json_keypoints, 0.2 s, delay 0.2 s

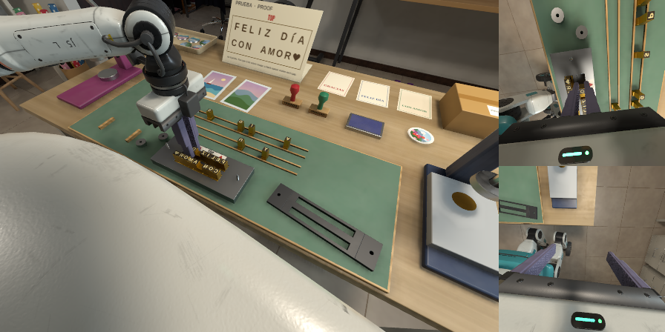R 270 -336 1039, 0 0 -100, 0 -100 0, 128. L 321 347 809, 0 0 -100, 99 12 0, 13. Base. Head 35 53. Camera 131 43 1178, 49 35 -80, 58 -82 0
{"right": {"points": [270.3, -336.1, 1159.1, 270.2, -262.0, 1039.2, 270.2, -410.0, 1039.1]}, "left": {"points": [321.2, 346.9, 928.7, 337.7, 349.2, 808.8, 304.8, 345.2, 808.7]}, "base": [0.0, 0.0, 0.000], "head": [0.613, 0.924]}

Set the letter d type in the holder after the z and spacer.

{"right": {"points": [270.2, -336.2, 1159.1, 270.2, -262.2, 1039.1, 270.2, -410.2, 1039.1]}, "left": {"points": [320.5, 346.4, 931.3, 343.1, 349.4, 811.3, 298.0, 343.8, 811.3]}, "base": [-0.1, 0.0, 0.000]}
